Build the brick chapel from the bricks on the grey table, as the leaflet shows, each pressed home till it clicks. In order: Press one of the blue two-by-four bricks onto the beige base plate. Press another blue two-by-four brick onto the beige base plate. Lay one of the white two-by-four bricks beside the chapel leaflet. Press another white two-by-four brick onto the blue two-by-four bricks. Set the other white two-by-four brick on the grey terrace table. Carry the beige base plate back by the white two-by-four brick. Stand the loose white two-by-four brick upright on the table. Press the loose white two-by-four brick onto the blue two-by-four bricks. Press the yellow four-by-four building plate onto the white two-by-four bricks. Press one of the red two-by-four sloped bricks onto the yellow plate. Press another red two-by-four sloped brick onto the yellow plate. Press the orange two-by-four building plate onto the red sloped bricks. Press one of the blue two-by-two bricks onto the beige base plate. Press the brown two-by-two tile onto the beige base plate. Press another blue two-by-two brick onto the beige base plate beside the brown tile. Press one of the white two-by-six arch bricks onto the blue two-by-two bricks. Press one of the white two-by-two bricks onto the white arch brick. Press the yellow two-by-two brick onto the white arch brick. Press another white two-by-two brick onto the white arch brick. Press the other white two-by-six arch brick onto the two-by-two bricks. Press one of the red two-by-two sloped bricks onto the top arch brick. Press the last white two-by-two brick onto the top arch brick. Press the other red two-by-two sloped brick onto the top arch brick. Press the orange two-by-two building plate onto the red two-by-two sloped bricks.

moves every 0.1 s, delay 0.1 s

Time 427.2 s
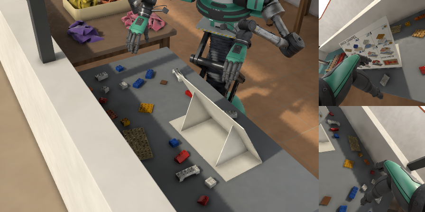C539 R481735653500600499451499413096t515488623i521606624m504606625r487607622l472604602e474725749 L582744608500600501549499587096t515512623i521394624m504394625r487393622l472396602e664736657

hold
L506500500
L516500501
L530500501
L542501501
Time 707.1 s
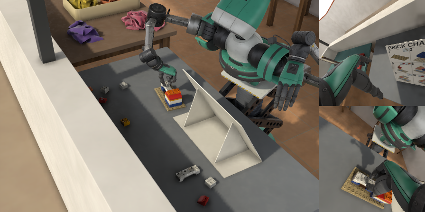C539 R514780639500600500594500533005t515531624i516559626m506544574r490540566l479539559e499722708 L614715525501600501544499590096t515512623i521394624m504394625r487393622l472396602e684728552

Rt500505500i501494500
Rt500505500i501495499
Rt500505500i500496499
Rt500505500
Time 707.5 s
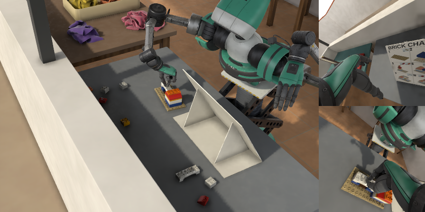C539 R514780639500600500594500533000t515537624i517552626m506544574r490540566l479539559e499722708 L614715525501600501544499590096t515512623i521394624m504394625r487393622l472396602e684728552

R500502500t500499500i499505500
R500504500t500499500
R500508500
R501511500
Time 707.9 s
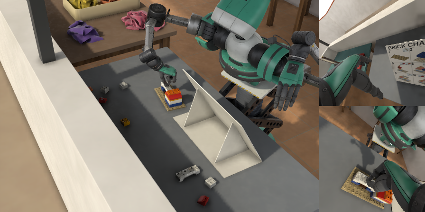C539 R514781639500600500594500533000t515538625i516554625m506544574r490540566l479539559e499722708 L614715525501600501544499590096t515512623i521394624m504394625r487393622l472396602e684728552

R501512500
R500513500e500499500
R499513500e500499499
R498512500t499503499i499504502e499503499
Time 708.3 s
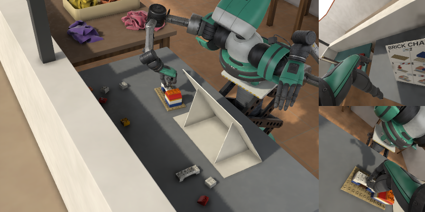C539 R514783639500600500594500533000t515535625i517553624m506544574r490540566l479539559e499722708 L615715526500600501544499590096t515512623i521394624m504394625r487393622l472396602e683728552

Ri499505502e499505500
Rt499504498i499506502
Rt499505498i499507502
Ri499507502
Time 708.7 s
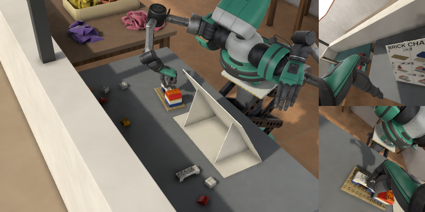C539 R514782639501600500594500533000t515535625i517553625m506544574r490540566l479539559e499722708 L615715526500600501544499590096t515512623i521394624m504394625r487393622l472396602e683728552

R499510500t499505498
R500506500500500500500t499506498i499508502
R500504500i499509503
R501502500i499505502
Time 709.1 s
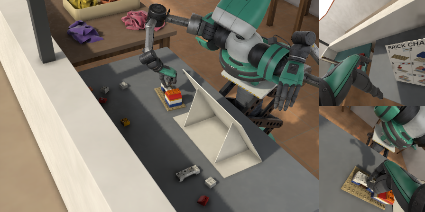C539 R514782639501600500594499533000t515535624i516554625m506544574r490540566l479539559e499722708 L614715525501600501544499590096t515512623i521394624m504394625r487393622l472396602e683728552

R501501501t501510497i501495498m500500498r500500499l500501499
R501500501t501506499i501494498m500500497r500500497l500501498
R500497500t500497501i500502500m500500501r500500501l500500501
R500493500m500500502r500500501
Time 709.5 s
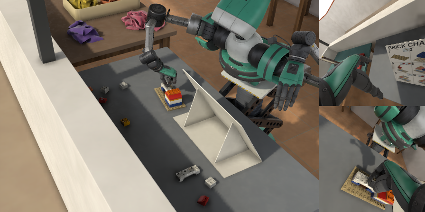C539 R514782639501600500594499533000t515542623i517553625m506544572r490540564l478540558e499722708 L614715525501600501544499590096t515512623i521394624m504394625r487393622l472396602e683728552

R500493500t500496501m500500502l500500501
hold
hold
Rl501500500
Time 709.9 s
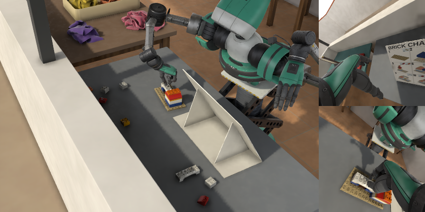C539 R514780639501600500594499533000t515537624i516557625m506544575r490540566l478539559e500721708 L614715525501600501544499590096t515512623i521394624m504394625r487393622l472396602e684727552

hold
R499496501500501500500
R496487502500503500500
R486483506500509500500t500493500i499506500
R472486511500518500500t500488500i499512500
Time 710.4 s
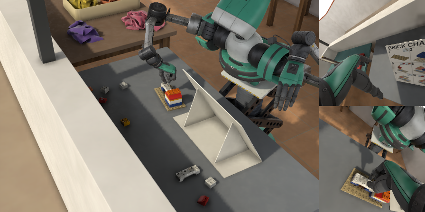C539 R513776639500600500595500530000t515537624i516557625m506544575r490540566l479539559e500721709 L614715525501600501544499590096t515512623i521394624m504394625r487393622l472396602e683728552

R459493518500526500500t500483500i499517500
R452500524500531500500t500486500i499514500
R450505526500534500500e508508531
R449508525501534500500e509507526
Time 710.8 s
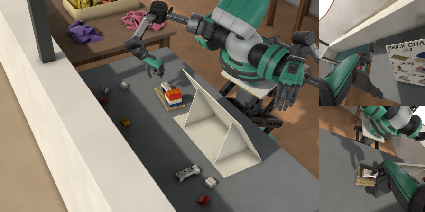C539 R496774647501600499600499493023t515520624i515574625m506544575r490540566l479539559e502723719 L614715525501600501544499590096t515512623i521394624m504394625r487393622l472396602e683728552

R446508520501534501500e506506516
R442509513500534501500
R442508507500532501500
R446508503500529501500
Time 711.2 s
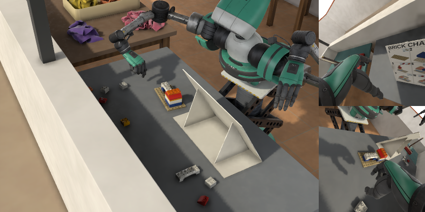C539 R473777654501600499585499447027t515518624i515575625m506544575r490540566l479539559e504725726 L614715525501600501544499590096t515512623i521394624m504394625r487393622l472396602e683728552

R457510501501523501500
R471515500500517501500
R484516499500510501500
R493514499
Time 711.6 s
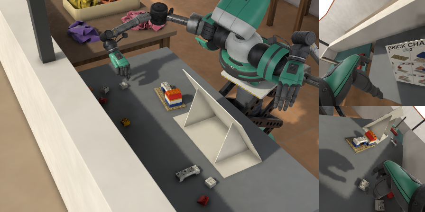C539 R457781655501600499565499424027t515518624i515575625m506544575r490540566l479539559e503727723 L614715525501600501544499590096t515512623i521394624m504394625r487393622l472396602e683728552

R498508499500501501500
hold
hold
hold
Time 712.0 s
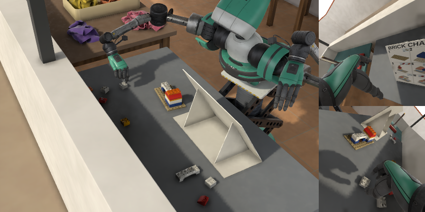C539 R456784655500600499563499422027t515518624i515575625m506544575r490540566l479539559e502728722 L614715525501600501544499590096t515512623i521394624m504394625r487393622l472396602e683728552

R500501500
R500503500
R501510499
R501517499501500500500
R501519499
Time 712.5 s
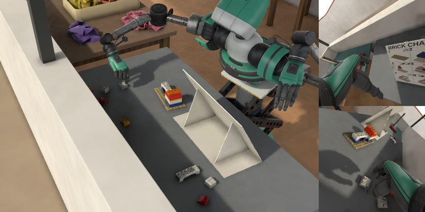C539 R456786655500600499563499423027t515518624i515575625m506544575r490540566l479539559e502728722 L614715525501600501544499590096t515512623i521394624m504394625r487393622l472396602e683728552

R500517500t500503500i500498500
R500512500t500506500i500495500
R500507500
R500503500t500504500i500495500
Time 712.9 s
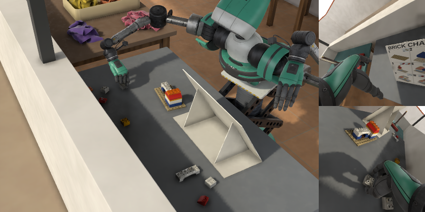C539 R456792655500600500563500423022t515522624i515573625m506544574r490540566l479539559e502730722 L614715525501600501544499590096t515512623i521394624m504394625r487393622l472396602e683728552

Rt500503500i500495500
R500501500t500503500i500495500
Rt500503500i500495500
Rt500504499i500495499
Rt501513497i502487496m500500497r500501498l500500498
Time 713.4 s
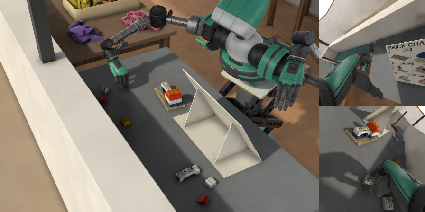C539 R456793655500600500563500423016t515525624i515568626m506544574r490540566l479539559e502731721 L614715525501600501544499590096t515512623i521394624m504394625r487393622l472396602e683728552

Rt502521494i503480493r500500497
Rt502522493i503479493m500500497l500500497
R500499500t502523493i503479493m500500497r500500497
R502493500500499500500m500500497r500500497l501501498
R505484499500497500500m500500497r500500497l501501498
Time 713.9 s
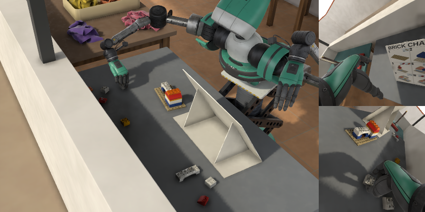C539 R456792655500600500563500423014t515526624i515566625m506544570r490540562l479539556e502731721 L614715525501600501544499590096t515512623i521394624m504394625r487393622l472396602e683728552

R514476497500490500500m500500497r500500497l501501498e502490502
R524473494499483500500e501488500
R537476489499476500500m500500497r500501497l500500498
R547480486500471500500
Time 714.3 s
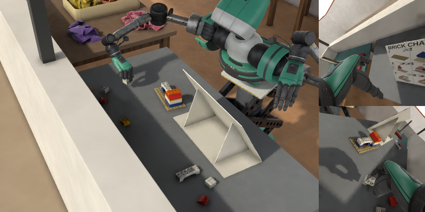C539 R463783653500600499575500434014t515526624i515566625m507544567r490540559l479540554e502727722 L614715525501600501544499590096t515512623i521394624m504394625r487393622l472396602e684728552

R554486485501469499500m500500497l500500498
R555488483501469499500
R555490479500469499500m500501498r499501499l500501499
R554490476500469499500e495488478
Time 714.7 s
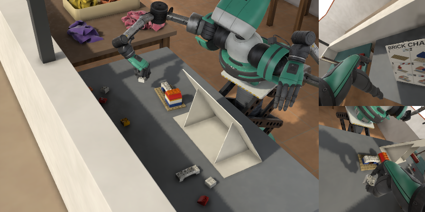C539 R485776646499600500596501472014t515526624i515566625m507544564r491541557l479541552e502724721 L614715525501600501544499590096t515512623i521394624m504394625r487393622l472396602e683728552

R553489475501469498500e495486471
R552489476501470498500r500501499l500501499e495487467
R547493479500472499500e496491469
R539499484500477499500e498493473
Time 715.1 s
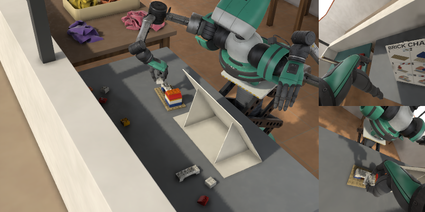C539 R506772637500600501599499515015t515526624i515566625m507545563r490542556l478542551e500719710 L614715525501600501544499590096t515512623i521394624m504394625r487393622l472396602e684727552

R526505490500484499500
R516510495500491499500
R507511498499496499500
R502508500
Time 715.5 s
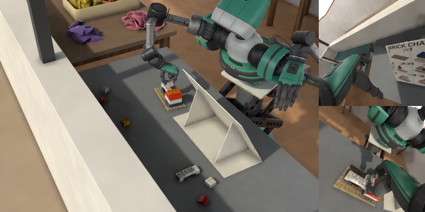C539 R516774633501600501594499535015t515526624i515566625m507545563r490542556l478542551e500718702 L614715525501600501544499590096t515512623i521394624m504394625r487393622l472396602e684727552

R500503500
R500501500500500500500
hold
hold
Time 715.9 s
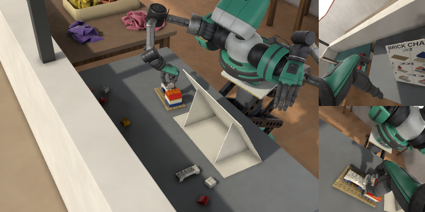C539 R516775633501600500593499536015t515526624i515566625m507545563r490542556l478542551e499718701 L614715525501600501544499590096t515512623i521394624m504394625r487393622l472396602e684728552

R500508499t501524493i504478493r500501500
R500515498499499500500
R501515497
R501509497t502524492i503476491
